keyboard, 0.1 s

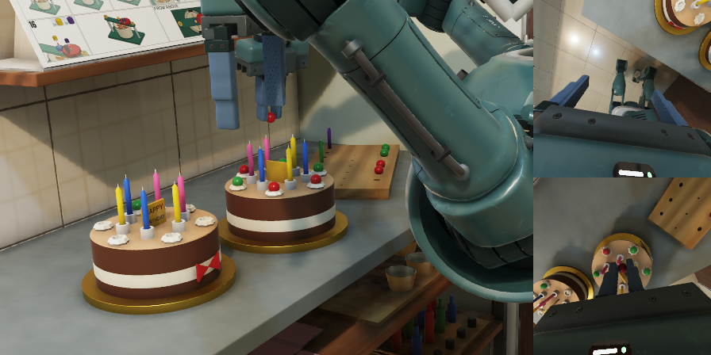R -10 237 1266, -11 98 17, 84 0 54, 16. L -22 139 787, 0 100 0, 39 0 92, 110. Base. Camera 427, -2 27 96, 100 6 0

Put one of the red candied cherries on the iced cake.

R> a18 r3 s13 q4 x1
